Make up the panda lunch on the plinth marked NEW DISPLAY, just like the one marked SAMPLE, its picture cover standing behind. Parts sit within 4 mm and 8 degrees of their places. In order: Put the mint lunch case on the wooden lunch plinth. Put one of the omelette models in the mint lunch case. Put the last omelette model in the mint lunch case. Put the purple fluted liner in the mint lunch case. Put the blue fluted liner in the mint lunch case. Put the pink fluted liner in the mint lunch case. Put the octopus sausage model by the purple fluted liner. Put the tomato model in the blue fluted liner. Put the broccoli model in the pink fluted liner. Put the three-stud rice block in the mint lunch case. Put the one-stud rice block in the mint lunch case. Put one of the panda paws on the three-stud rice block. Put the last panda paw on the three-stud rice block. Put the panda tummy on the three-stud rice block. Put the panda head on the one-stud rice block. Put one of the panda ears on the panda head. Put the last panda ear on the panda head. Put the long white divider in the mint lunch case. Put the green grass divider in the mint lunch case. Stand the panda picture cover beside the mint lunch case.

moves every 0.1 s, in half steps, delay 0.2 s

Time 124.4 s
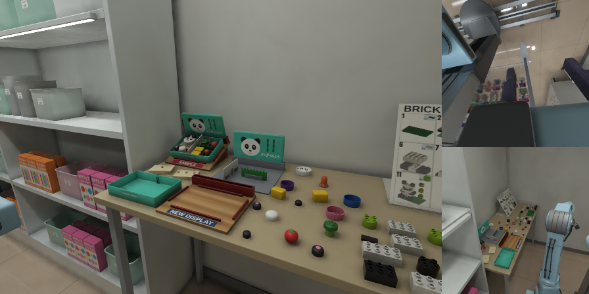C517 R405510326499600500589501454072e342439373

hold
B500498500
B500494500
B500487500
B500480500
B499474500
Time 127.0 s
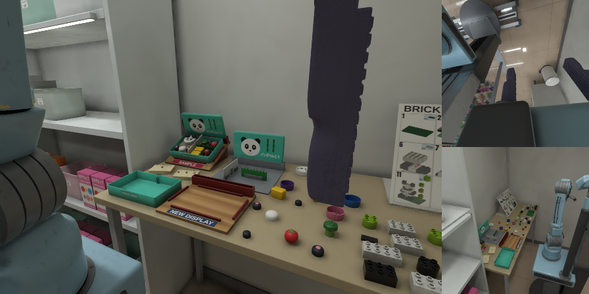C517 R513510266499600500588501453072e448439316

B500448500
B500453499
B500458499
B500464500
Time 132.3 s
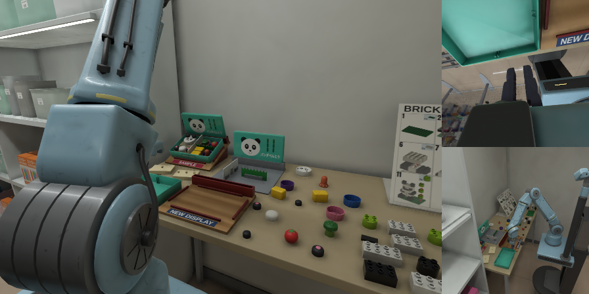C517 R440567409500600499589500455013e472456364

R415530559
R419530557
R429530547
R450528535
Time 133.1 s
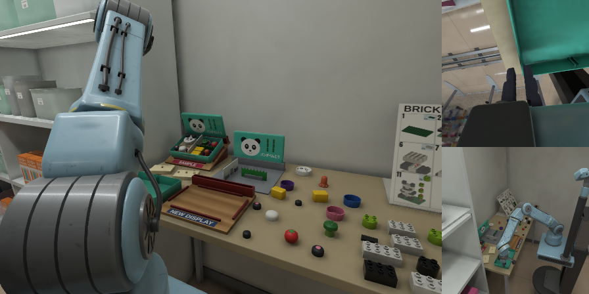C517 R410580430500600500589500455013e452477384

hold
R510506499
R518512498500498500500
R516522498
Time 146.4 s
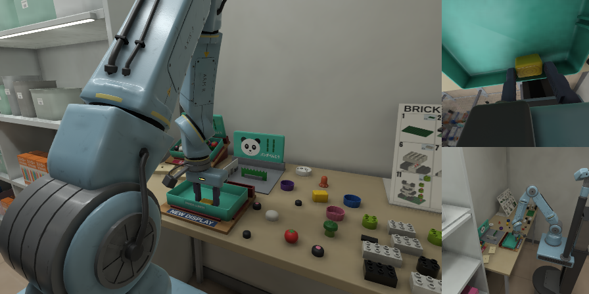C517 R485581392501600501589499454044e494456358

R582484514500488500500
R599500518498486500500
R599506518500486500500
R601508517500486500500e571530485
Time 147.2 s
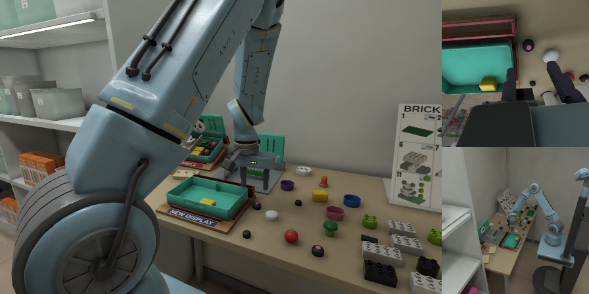C517 R519575397501600500595499468048e517461346

R601508517498486500500
R599508518500486500500
R599508516500486500500
R593510514500488498500
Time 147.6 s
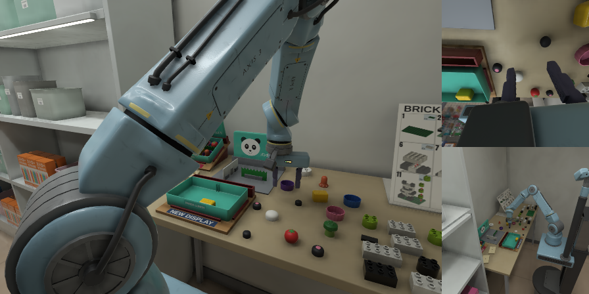C517 R541577401500600499598500478048e529469344

R578512514500490498500
R552516511500494500500
R531520506500496500500
R514512502
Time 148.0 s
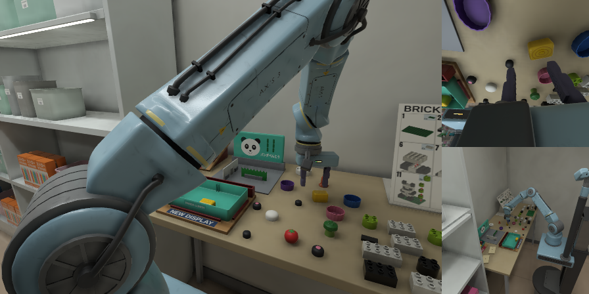C517 R561579404500600499599500488048e537478345

hold
hold
hold
hold
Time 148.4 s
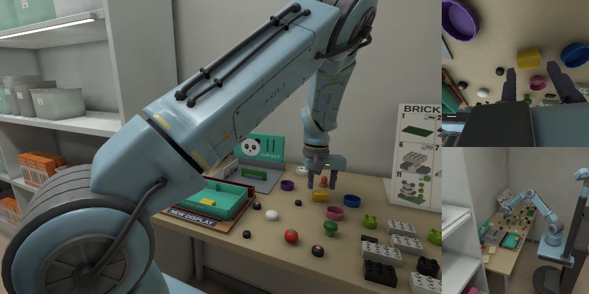C517 R565581405500600499599500490048e540482345

R500518500
R502536500502502500500
R504538499e516524502
R504526499
R502514500
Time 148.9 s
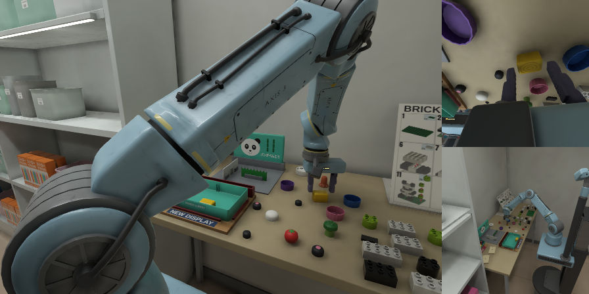C517 R565585405500600500599500489048e541484346

hold
R500502498
R502500500500500500485
R502500500
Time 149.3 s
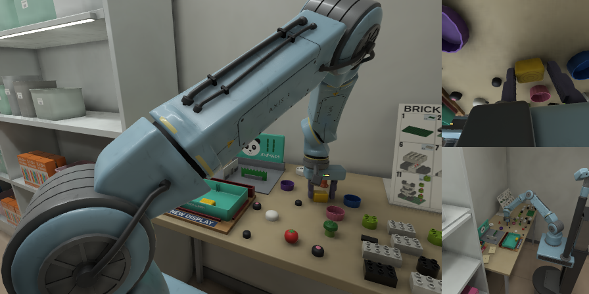C517 R566589405500600500599500489048e543487346

R500500500
hold
R500498500
R498482500500500500492
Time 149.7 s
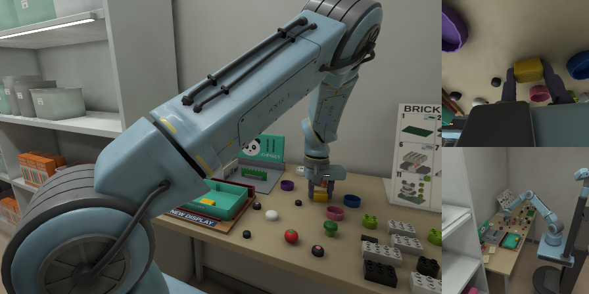C517 R566589405500600500599500489039e543487346

R492464499
R461458495500506500500
R429462493500510500500
R404472492498512500500
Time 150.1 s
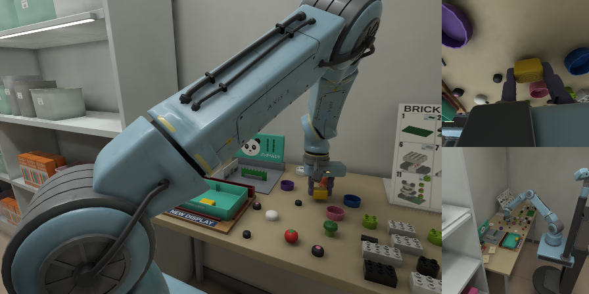C517 R565585405500600500599500489039e541484346

R398480491498514500500
R394484489500516500500
R394484489500514500500e450456504
R394484489500514502500
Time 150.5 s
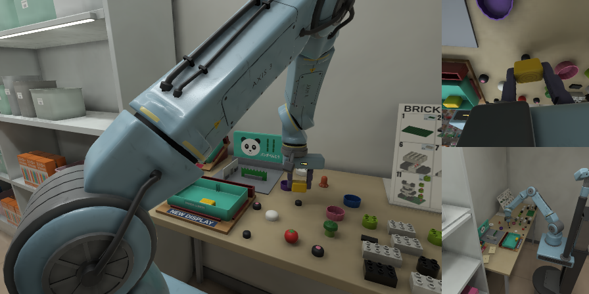C517 R547579403501600499598499480039e531472346

R398484489500514502500
R396484489500514500500
R394484491500514500500
R396486491500516500500
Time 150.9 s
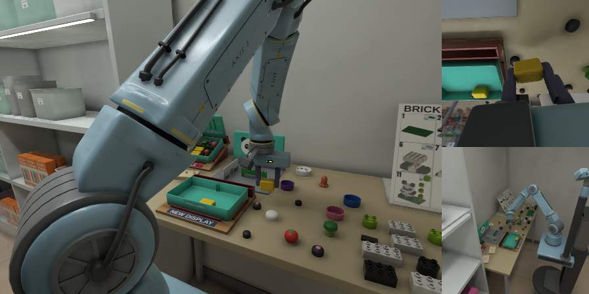C517 R524575401500600500595500469039e520463347

R400488491500514500500
R404496490500514502500
R418506492500512502500
R449518494
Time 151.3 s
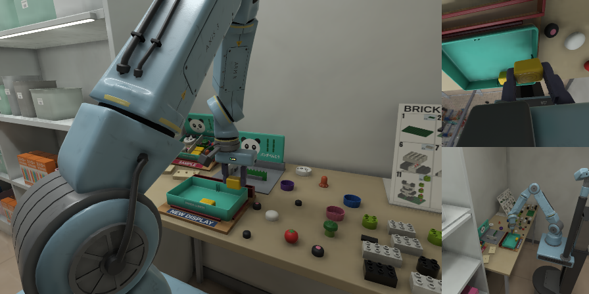C517 R501572399501600500591499458039e505456350

R473526497498502500500
R492520499
hold
hold
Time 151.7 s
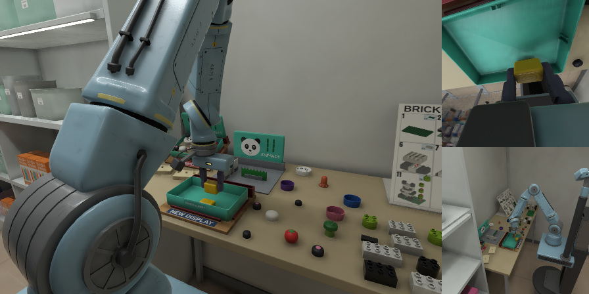C517 R489575397500600500588500453039e498456355

hold
R499506504
R499514504502498500500
R501524504
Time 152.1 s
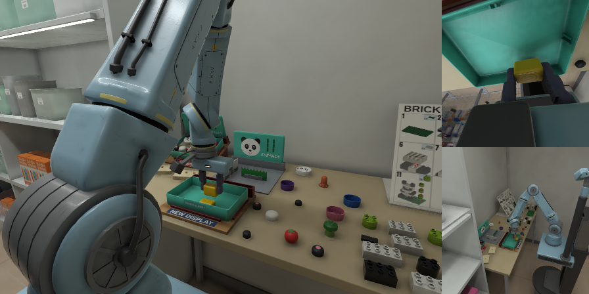C517 R489576397500600499588499453039e498456355

R502532500e507520523
R500534500
R500530500
R500518500
